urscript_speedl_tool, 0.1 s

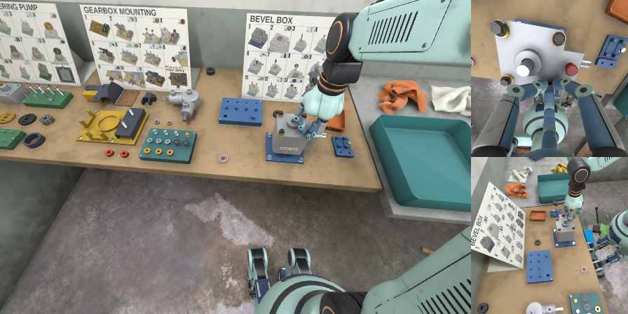R 209 417 349, 0 100 0, 89 0 -45, 9, tips 0 -12 147, 11 7 147, -11 6 147. Camera 560, 0 85 53, 100 0 0

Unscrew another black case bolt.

speedl(in_tool([0.001, 0.001, -0.004, 0.00, 0.00, -2.29]), a=5)
rq_move(255)
set_thumb([0.000, 0.050, -0.027])
set_index([-0.051, -0.039, -0.038])
set_middle([0.057, -0.032, -0.038])
